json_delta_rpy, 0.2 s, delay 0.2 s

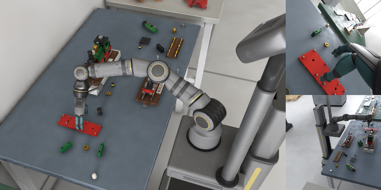R 572 112 62, 2 1 -100, -13 99 0, 69, tips 12 -2 105, 20 80 106, 6 79 106. Base. Camera 78 757 1061, 22 -64 -74, -95 -31 -1

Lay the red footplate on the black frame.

{"arm": {"position": {"x": 6.6, "y": -1.7, "z": -9.9}, "rotation": {"roll": 0.0, "pitch": 0.0, "yaw": -1.0}}}
